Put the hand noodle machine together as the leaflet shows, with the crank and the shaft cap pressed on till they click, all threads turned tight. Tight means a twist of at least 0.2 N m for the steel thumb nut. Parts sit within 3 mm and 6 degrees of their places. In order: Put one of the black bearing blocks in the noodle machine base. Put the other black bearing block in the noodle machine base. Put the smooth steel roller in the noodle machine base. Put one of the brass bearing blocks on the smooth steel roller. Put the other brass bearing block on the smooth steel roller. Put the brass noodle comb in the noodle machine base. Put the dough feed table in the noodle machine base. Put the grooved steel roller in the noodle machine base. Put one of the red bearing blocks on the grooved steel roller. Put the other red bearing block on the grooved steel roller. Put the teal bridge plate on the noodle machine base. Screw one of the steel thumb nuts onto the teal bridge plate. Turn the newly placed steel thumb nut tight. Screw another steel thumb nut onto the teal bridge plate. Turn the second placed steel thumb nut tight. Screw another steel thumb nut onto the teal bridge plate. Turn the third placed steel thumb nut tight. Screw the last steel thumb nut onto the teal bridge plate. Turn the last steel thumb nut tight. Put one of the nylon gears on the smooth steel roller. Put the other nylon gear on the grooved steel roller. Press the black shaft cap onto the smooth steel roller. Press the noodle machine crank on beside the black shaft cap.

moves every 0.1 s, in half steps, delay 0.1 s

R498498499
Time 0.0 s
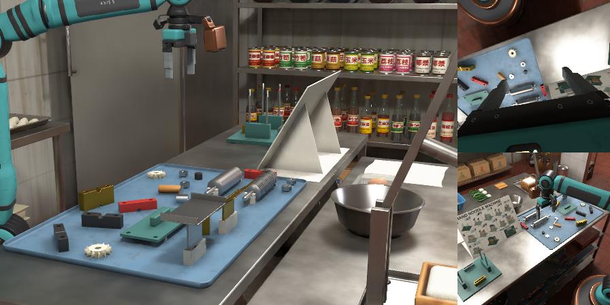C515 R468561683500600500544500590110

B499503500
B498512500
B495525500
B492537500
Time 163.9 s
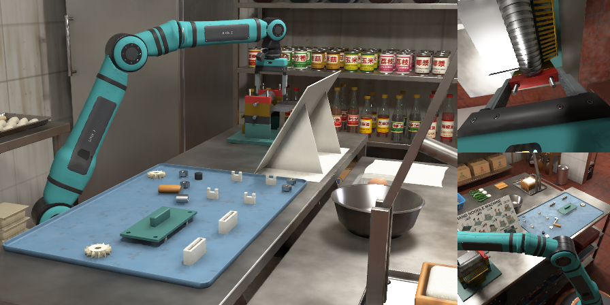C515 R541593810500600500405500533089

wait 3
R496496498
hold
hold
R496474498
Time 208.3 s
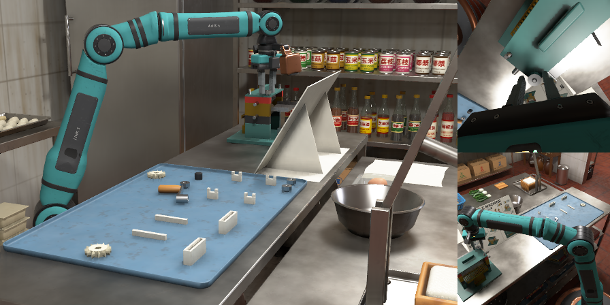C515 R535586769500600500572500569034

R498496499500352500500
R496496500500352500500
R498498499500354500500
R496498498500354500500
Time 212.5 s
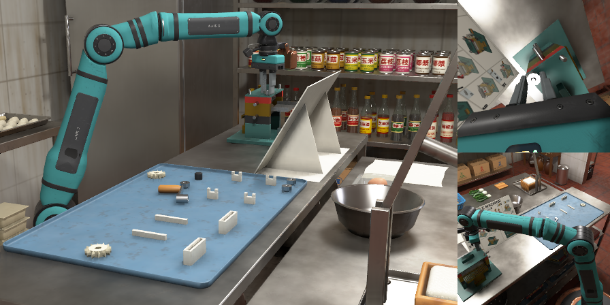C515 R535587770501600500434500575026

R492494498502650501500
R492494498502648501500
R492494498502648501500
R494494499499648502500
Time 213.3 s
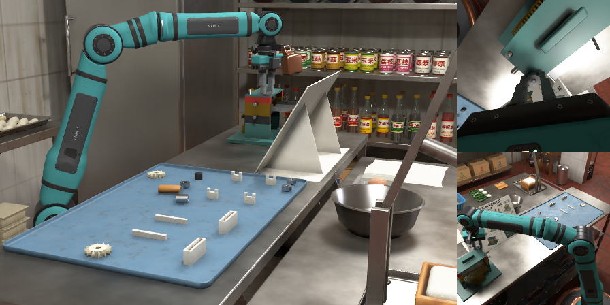C515 R535587770501600500582499558024

R495494497500648500500
R495494497502648501500
R493494496502648501500
R493494496502650501500
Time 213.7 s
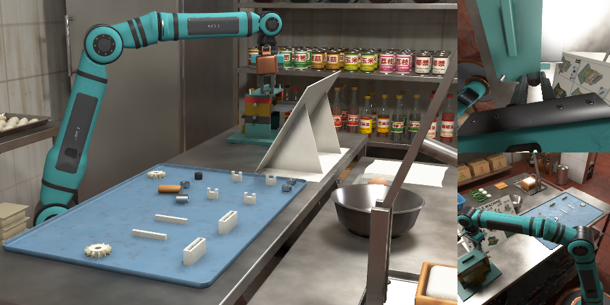C515 R535587770501600500598499479024

R493494496502642501500
R493494496501602503500
R493494496501558503510
hold
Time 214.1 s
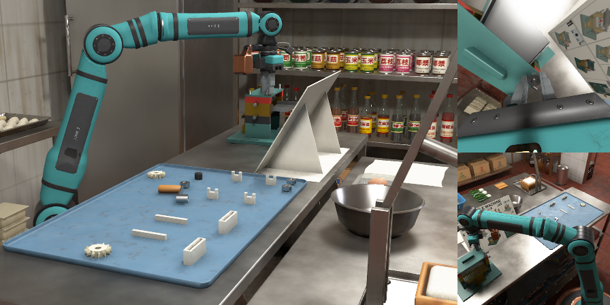C515 R536587770501600500555499416024

R492494498
hold
R497500501500492500500
R498498499500454500500
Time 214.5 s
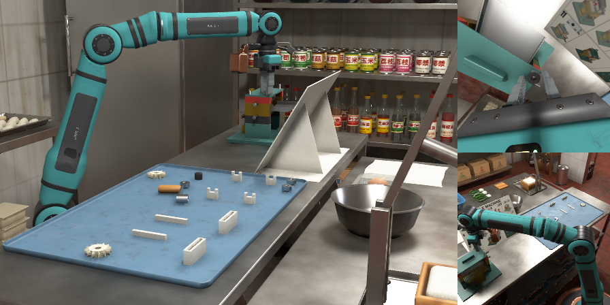C515 R535586769500600500546500411034

R496496498500412500500
R498496499500378500500
R498496499498364499500
R498496499498358499500
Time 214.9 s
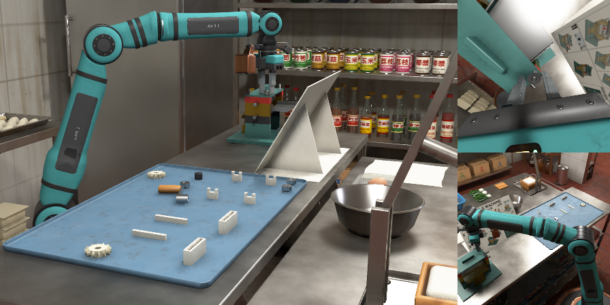C515 R535586769500600500576500435034

R496498500498358499500
R496498500500358500500
R496498500500358500500
R498496499501356498500
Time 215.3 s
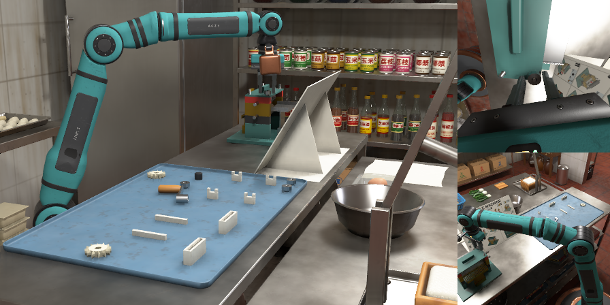C515 R535586769500600500600500509034

R498496499501356498500
R496496498501356498500
R496496498500358500500
R496496498500358500500
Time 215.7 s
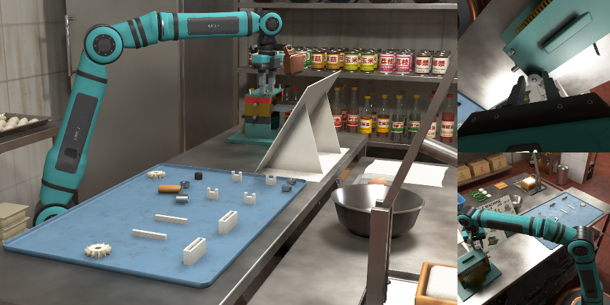C515 R535586769500600500562500578034

R498498499500358500500
R498498499501358498500
R498498499501358498500
R496496498500356500500
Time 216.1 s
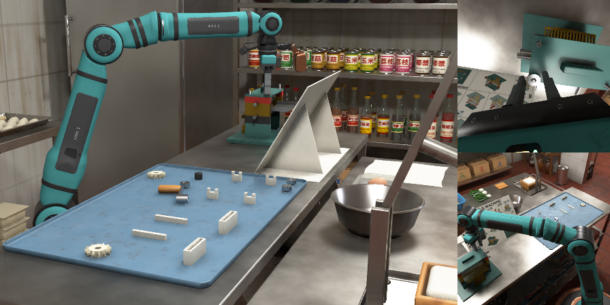C515 R535586769500600500487500599034

R496496498500356500500
R496496498500356500500
R498496499500358500500
R498496499500358500500
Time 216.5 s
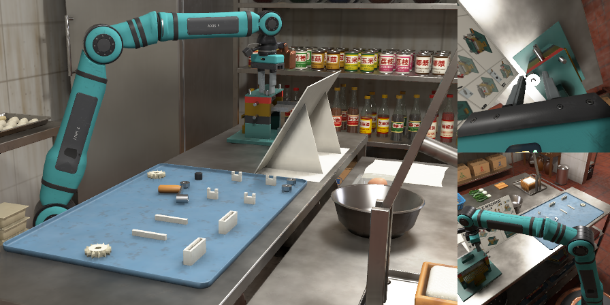C515 R535586769500600500419500558034

R498498499500366500500
R498498499500402500500
hold
R496496498500478500500
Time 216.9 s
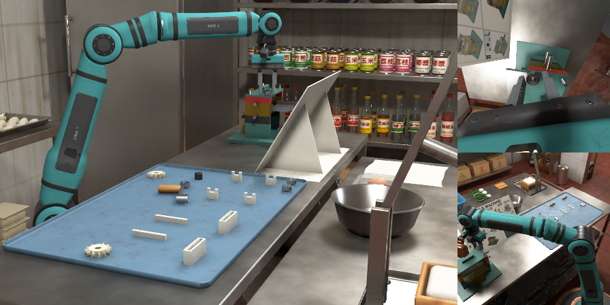C515 R535586769501600500401501488034

R496496500500494500466
hold
hold
hold
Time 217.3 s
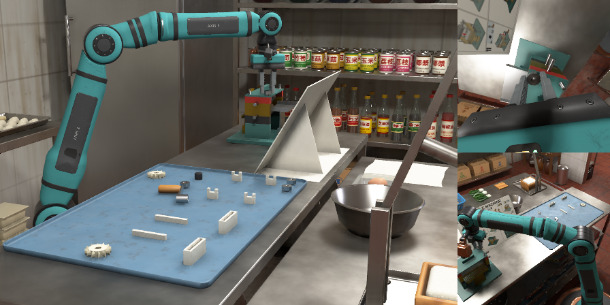C515 R535586769501600500402501479026

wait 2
R494498499501542503500
R494498499502584501500
R494498499502618501500
R494496499502630501500
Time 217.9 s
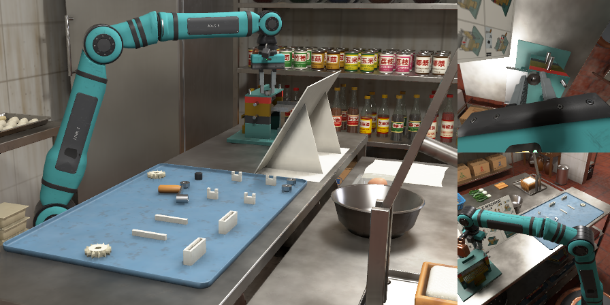C515 R535586769501600500400501497026

R494496499502634501500
R494496499502634501500
R494496499502634501500
R494496499501634503500
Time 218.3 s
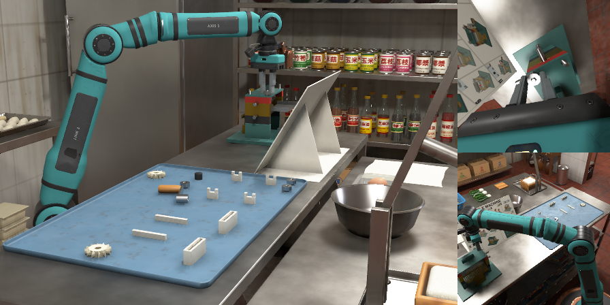C515 R535586769501600500423501564026

R494496499501636503500
R494496499502636501500
R494496499500636500500
R494496499500636500500
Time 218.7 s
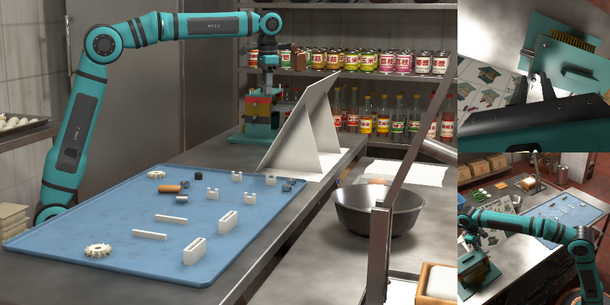C515 R535586769501600500488500599026

R494496499502636501500
R494496499502630501500
R494496499500594500500
R496496498499554502500
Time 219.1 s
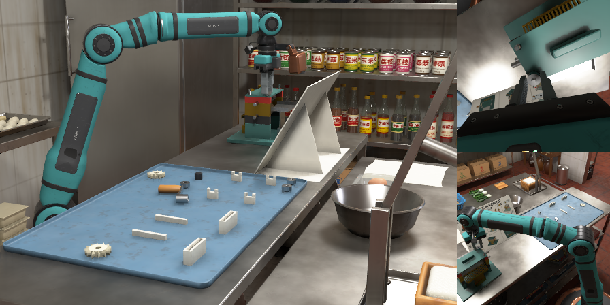C515 R535586770501600501558499581026

hold
hold
hold
hold
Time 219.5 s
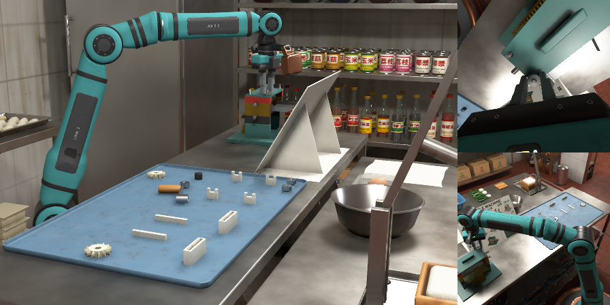C515 R535586770500600501575500566025

R497496496498548499500
R497496496498588499500
R496496495500584500500
R496496495500554500500
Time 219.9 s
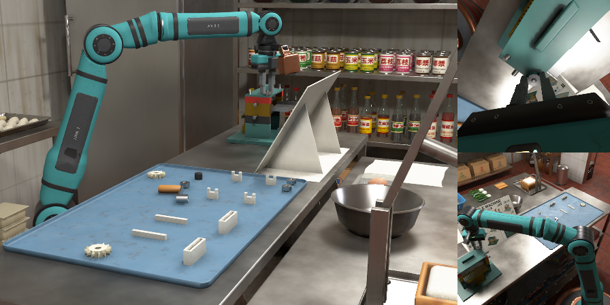C515 R535586770501600500586499550024

hold
hold
hold
hold
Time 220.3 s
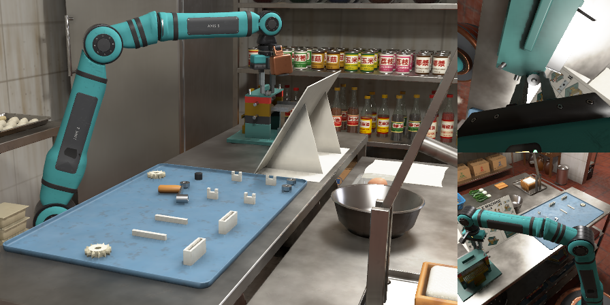C515 R535586770501600501595499531024

R495496497499538502500
R495496497499566502500
R495496497499564502500
hold
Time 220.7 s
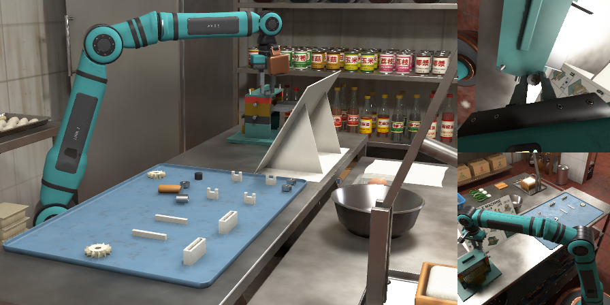C515 R535586770501600500599499517026

hold
R495496497500508500500
hold
hold
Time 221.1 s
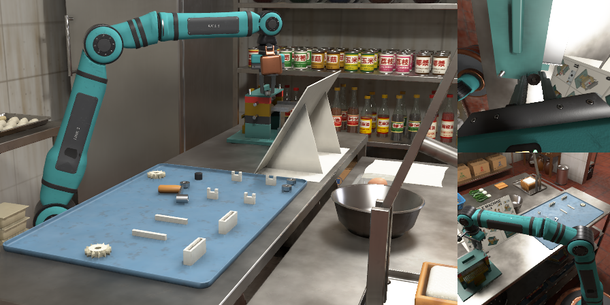C515 R535586769500600500600499501026

hold
R494496499500504500510
R494496499500502500509
hold
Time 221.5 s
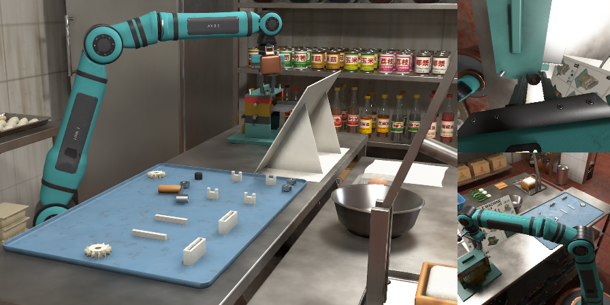C515 R535586769501600500600499500036

hold
hold
R498498499
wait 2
R497474496
R492454489500498500500
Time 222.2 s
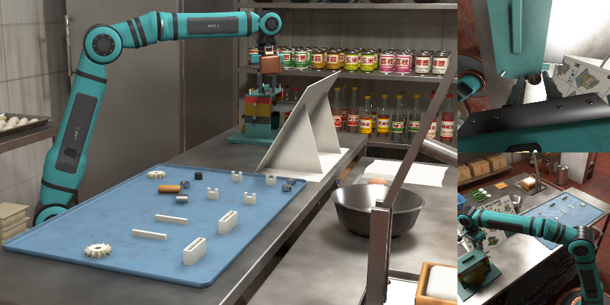C515 R535586769500600500600500500035

R476452454500484500500
R458468415500470500500
R441494379500456500500
R433514360500448500500
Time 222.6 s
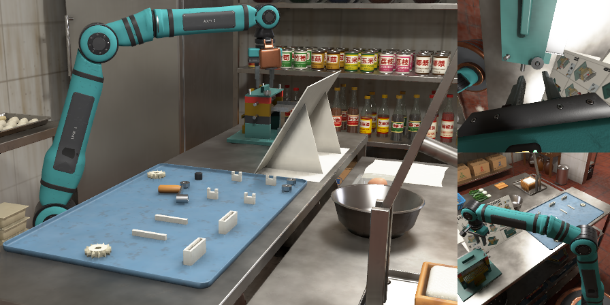C515 R531580761500600500600500510035

R429528351498444499500
R428534348498444499503
R426536347498444499500
R426536347498444499500
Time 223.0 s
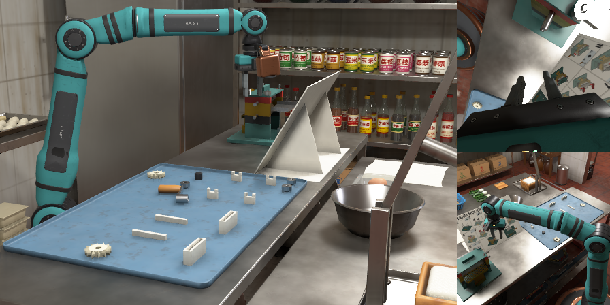C515 R520585737500600501592499539038

R426536347498444499500
R424534346498442499500
R425534344497442501500
R427536345497442501500
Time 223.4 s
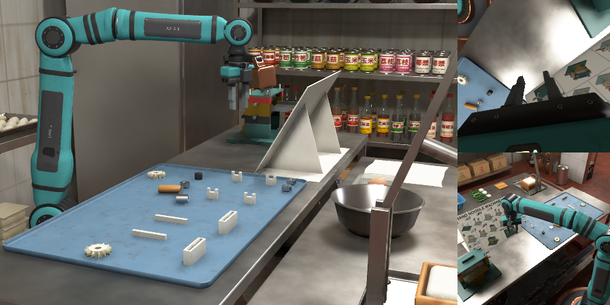C515 R509591713500600501575499567038

R427536345497444501500
R427536345498444499500
R427534345498444499500
R427534345498444499500
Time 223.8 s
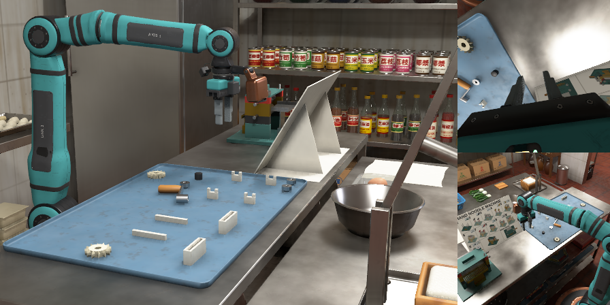C515 R497597688500600501550499587038

R427536345498444499500
R427536345497442501503
R426536347497442501500
R428536348497444501500
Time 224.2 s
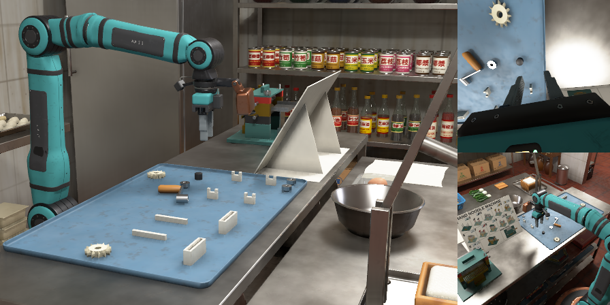C515 R486603663500600501520499598041

R432542357497448501500
R439550374498454499500
R457556413498468499500
R476556451
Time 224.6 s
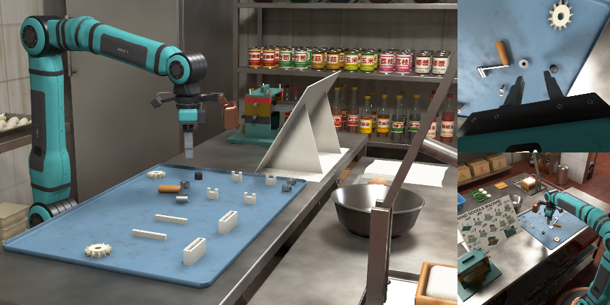C515 R476611641501600501491499600041

R490540479497492501500
R497522494
hold
hold
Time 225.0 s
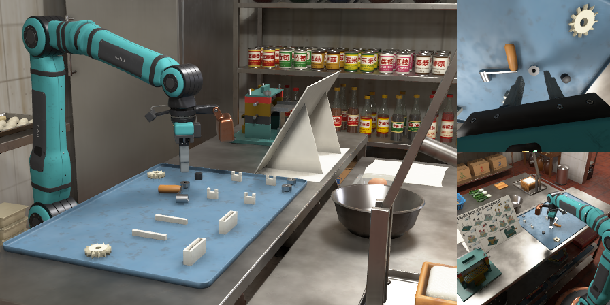C515 R474617636500600500486500599041

hold
hold
hold
R501498503
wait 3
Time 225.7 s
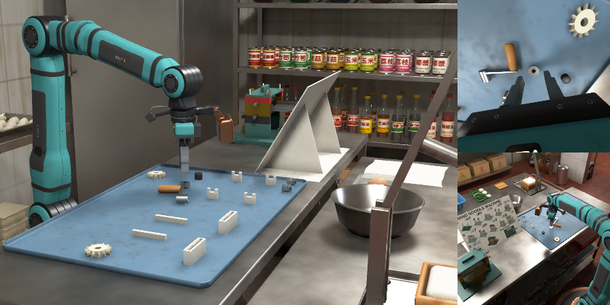C515 R474618637500600500486500599041

R502512501
R502528501
R502544501
R502550501
R501546503
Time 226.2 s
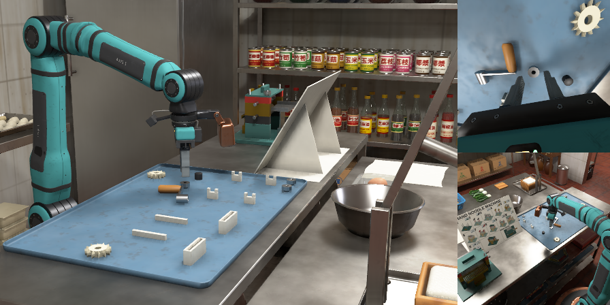C515 R474621636500600500486500599041

R499536502
R499522502
hold
hold
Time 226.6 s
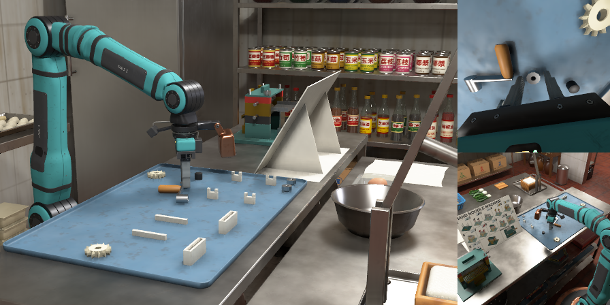C515 R475628637500600500486500599041

R499498502500500500460
hold
hold
hold
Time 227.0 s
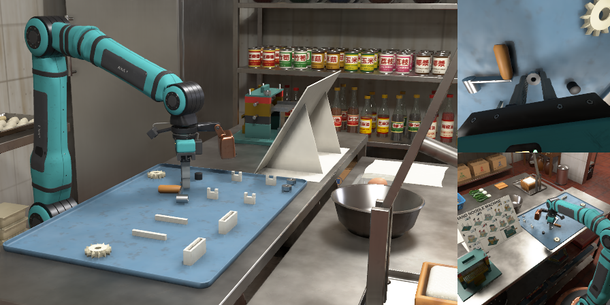C515 R475629637500600500486500599026

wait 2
R499478502
R501458507500496500500
R509436531500480500500
R519426564500460500500
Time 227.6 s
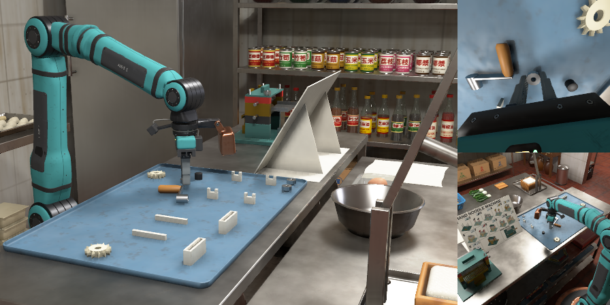C515 R475625637500600500485500599026

R532426600500438500500
R538434626500422500500
R545442640502412501500
R546446646502408501500
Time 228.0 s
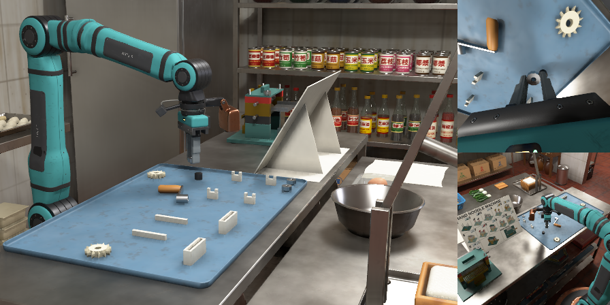C515 R480614653500600499452501588026

R547448648502406501500
R546450650502406501500
R548448651503406499500
R548448651503406499500
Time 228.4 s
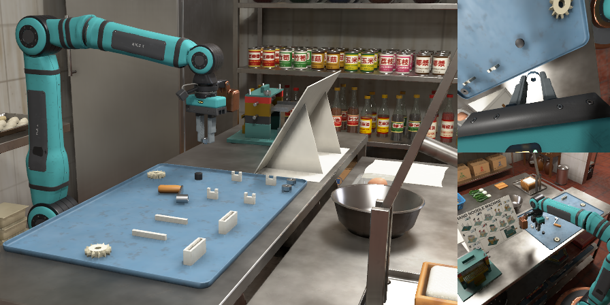C515 R488606676500600499414500552026

R547448648503406499500
R547448648502406501500
R546450650502406501500
R548450651502406501500
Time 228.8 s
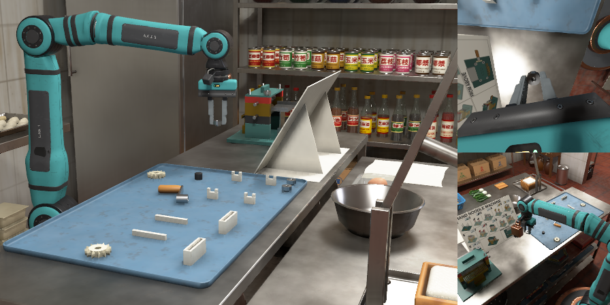C515 R496598700500600499400500502026

R548450651502406501500
R546448650502406501500
R546448650502406501500
R547448648502406501500
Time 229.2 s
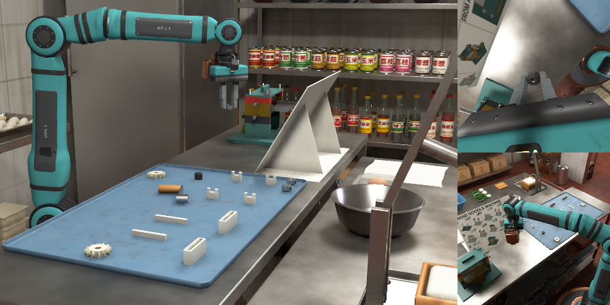C515 R503590724500600499413499451026

R547448648503406499500
R549450649503406499500
R547448648503406499500
R547450648502406501500
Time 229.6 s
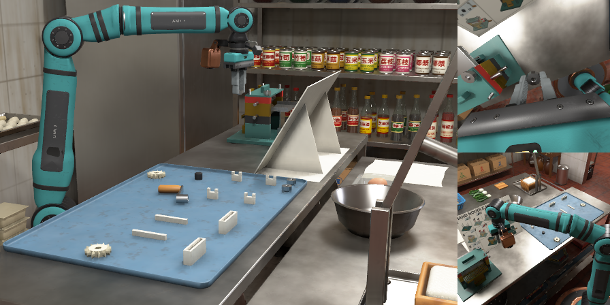C515 R511582748500600500449500414026

R544458642500410500500
R539472628500418500500
R526500593501442498500
R514524552503466499500
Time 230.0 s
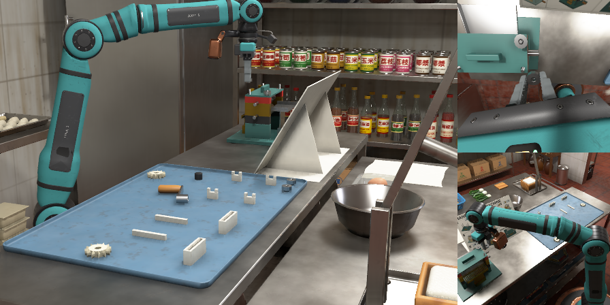C515 R519576770499600499496499400026

R503526520
R499516506
hold
hold
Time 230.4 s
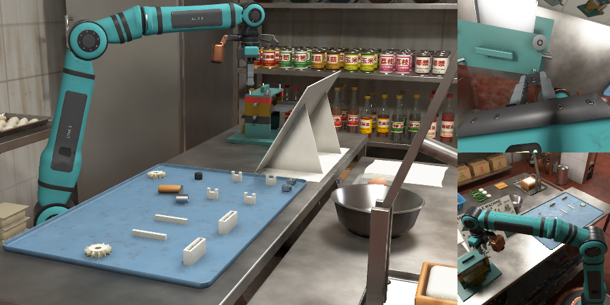C515 R520580775500600500506500400026

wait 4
R495496497
hold
hold
hold
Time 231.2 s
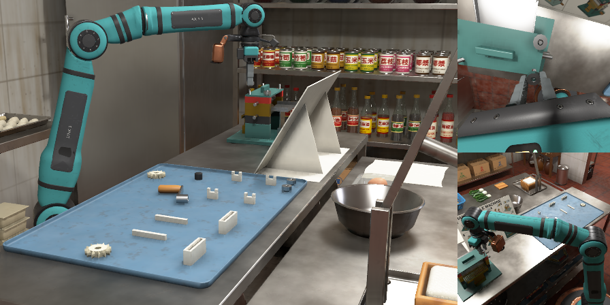C515 R520580775500600500506500400026

R498498499
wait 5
R496504498
R495512497
R495520497
R495522497
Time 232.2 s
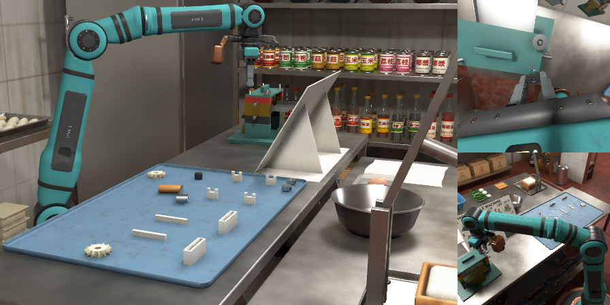C515 R520581775500600500506500400026

R496524498
R496522498
R497516501
hold
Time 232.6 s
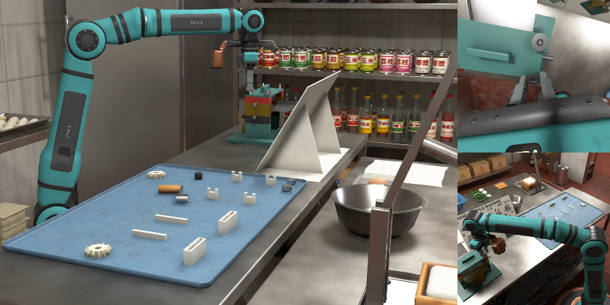C515 R520585775500600500506500400026

R498502499
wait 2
R498502499500546500500
R498502499500592500500
R498502499500628500500
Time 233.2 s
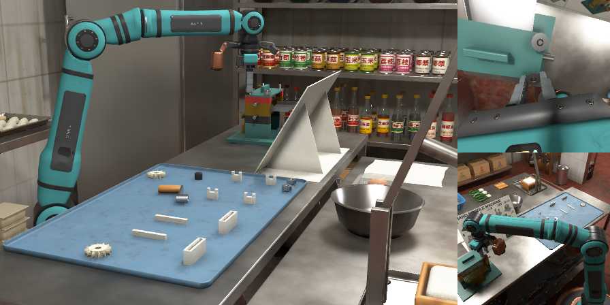C515 R520586775500600500502500400026

R498502499500642500500
R496502498500646500500
R496502498500648500500
R497502496499648502500
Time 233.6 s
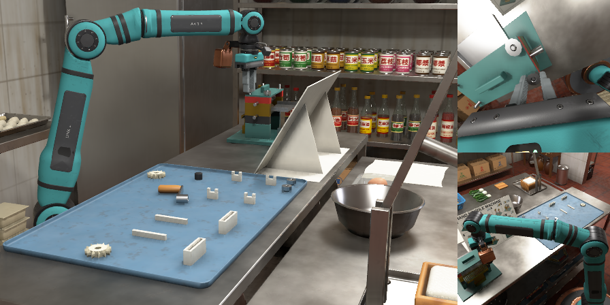C515 R520586775500600500433500425026

R497502496499648502500
R496502495499648502500
R496500495500648500500
R495500497500650500500
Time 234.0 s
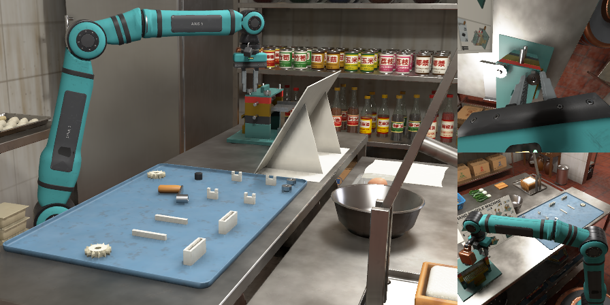C515 R520586775500600500400500498026

R493500496499650502500
R493500496499648502500
R493500496499648502500
R493500496499648502500
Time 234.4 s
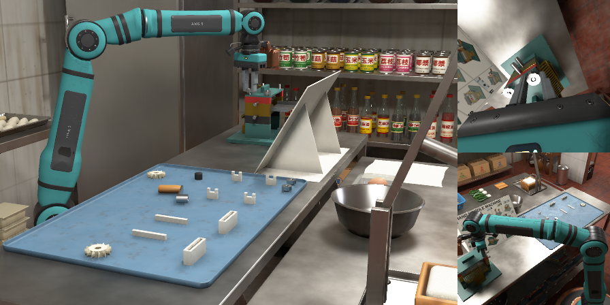C515 R520586775500600501432500573026

R493500496499648502500
R492500498499648502500
R492500498499648502500
R492500498499648502500
